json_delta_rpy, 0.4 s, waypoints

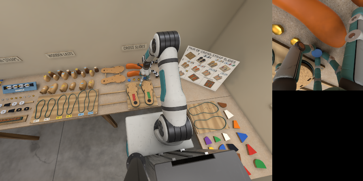R 621 -7 14, 0 0 -100, -29 -96 0, 28, tips 0 -22 146, 110 -36 132, 12 17 146, -14 19 146, -111 -36 131. Base. Camera 8 177 862, 49 -7 -87, -15 -99 0

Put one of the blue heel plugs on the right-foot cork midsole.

{"arm": {"position": {"x": -2.1, "y": 0.3, "z": 2.0}, "rotation": {"roll": -0.1, "pitch": 0.2, "yaw": 0.0}, "grip": 0.08, "thumb": {"thumb_x": 0.0, "thumb_y": 4.5, "thumb_z": -1.5}, "index": {"index_x": -9.4, "index_y": 3.3, "index_z": 7.7}, "middle": {"middle_x": -1.7, "middle_y": -2.6, "middle_z": -1.3}, "ring": {"ring_x": 2.2, "ring_y": -3.5, "ring_z": -1.4}, "little": {"little_x": 10.1, "little_y": 3.3, "little_z": 8.4}}}
